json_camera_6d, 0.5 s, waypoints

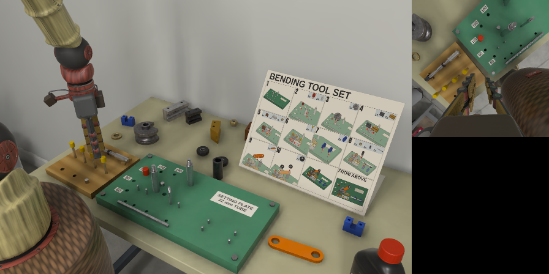R -302 31 1059, 4 84 55, 32 51 -80, 24. Base. Camera 754, -3 -83 -55
{"arm": {"position": [-0.302, 0.031, 1.059], "rotation": [0.947, -0.204, 0.248, 0.319, 0.509, -0.800], "gripper": 0.024}, "base": [0.000, 0.000, 0.000]}

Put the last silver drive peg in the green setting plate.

{"arm": {"position": [-0.354, 0.091, 1.104], "rotation": [0.567, -0.468, 0.678, 0.823, 0.288, -0.490], "gripper": 0.024}, "base": [0.000, 0.000, 0.000]}
